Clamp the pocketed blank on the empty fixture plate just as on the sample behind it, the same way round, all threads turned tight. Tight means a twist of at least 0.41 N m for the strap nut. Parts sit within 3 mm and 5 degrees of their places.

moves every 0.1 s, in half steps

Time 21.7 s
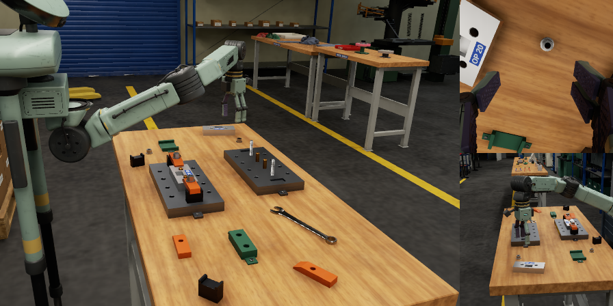C520 R503605642500600499555500417085e467560559

R468516612503570499500
R470512602501564498500
R474508584501552498500
R483506556501534498500
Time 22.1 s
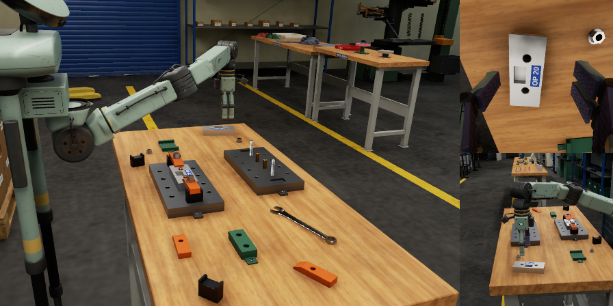C520 R497607662500600499517499401085e460564581

R494504526500516500500
R499502508502506501500
hold
hold
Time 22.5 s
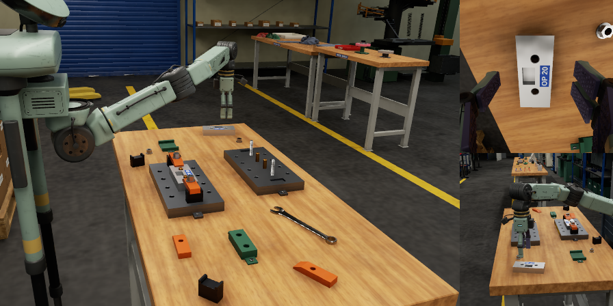C520 R497608664500600500512500401085e458565584

R489514500500498500488
R477534500
R471552497
R475556497
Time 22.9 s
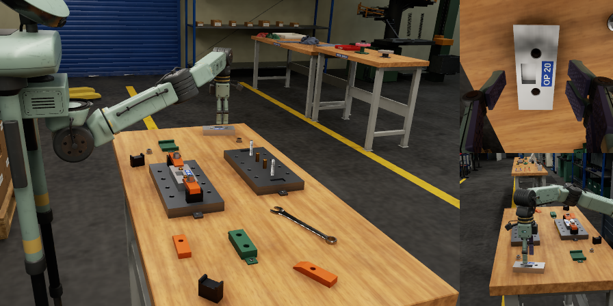C520 R493614664500600500512500401073e461565580

R484554498
R492544499
R498534499
R500520500501500498460
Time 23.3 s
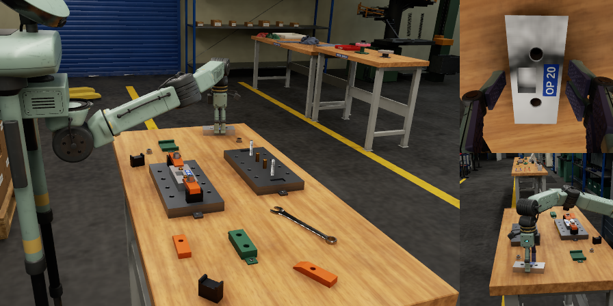C520 R491624663500600500512500401073e464568578

R500512500501500498460
R500504500500500500460
R500500500500500500460
R500500500500500500460
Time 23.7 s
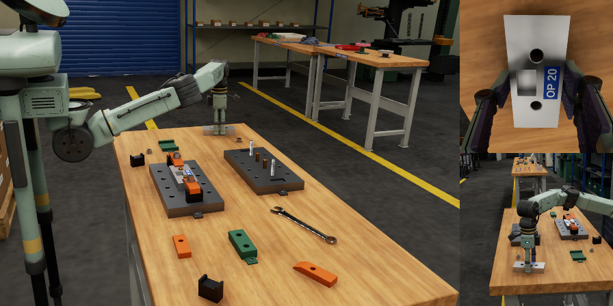C520 R491625663501600500512500401056e464569577

R500500500500500500490
R500500500500500500490
R500500500500500500490
R500494500
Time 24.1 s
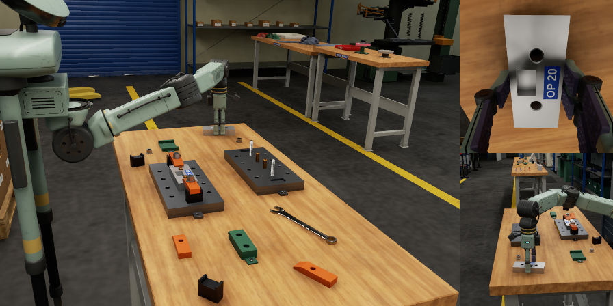C520 R491625663501600500512500401056e464569577

R500472500
R500438500
R500402500
R500380500
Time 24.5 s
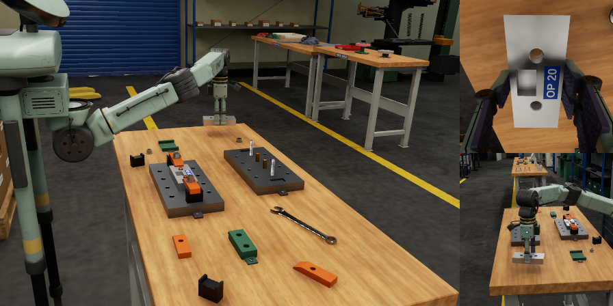C520 R491611663500600500512500401056e462565579

R498394499
R498428499
R500462500500500500500
R500484500
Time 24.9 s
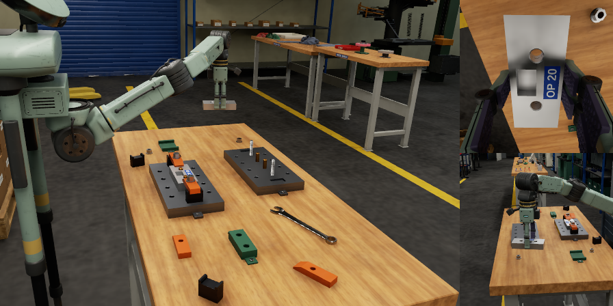C520 R491598663500600500512500401056e457559583

R500496500
hold
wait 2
B499498499
B499492495
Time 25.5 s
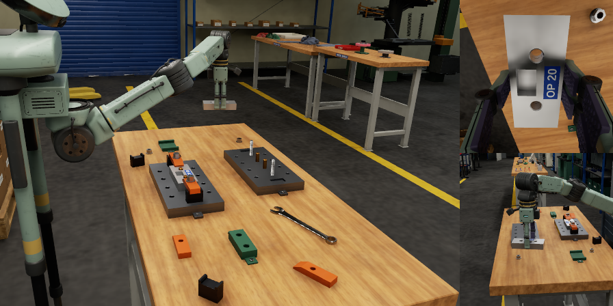C520 R491598663500600500512500401056e456559583

B499484489
B499476483
B498470478
B498465474
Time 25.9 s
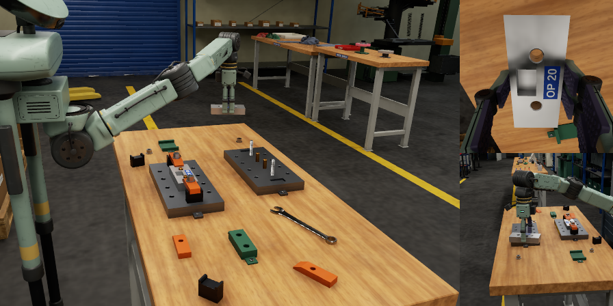C520 R501598644500600500507500400056e461559568

B497461472
B497461472
B497462472
B498465474
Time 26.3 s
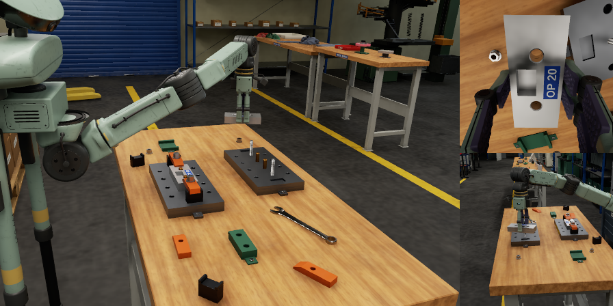C520 R513598617500600500500500400056e468559542

B498469478
B499476483
B499484488
B500492494
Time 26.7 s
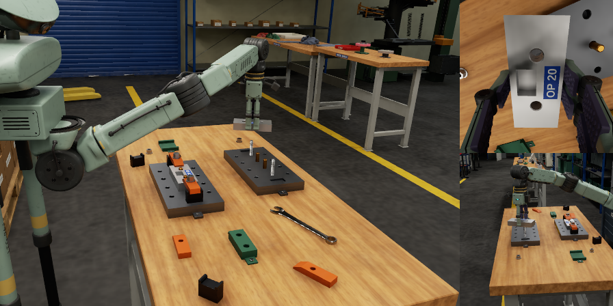C520 R521598596500600500494500400056e472559524

hold
hold
hold
hold
hold
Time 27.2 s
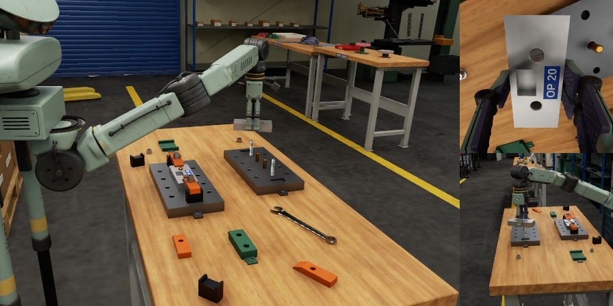C520 R521598596500600500494500400056e472559523

R504492478500474500500
R507484453500448500500
R513478432500430500500
R513478426500420500500
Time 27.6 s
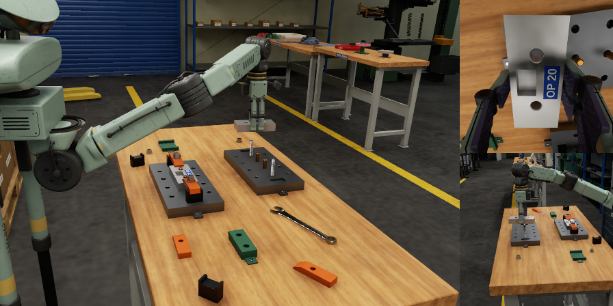C520 R523596588501600500526500403056e474558514

R513482428499418502500
R515482428499416502500
R512490434500416500500
R511500442500416500500
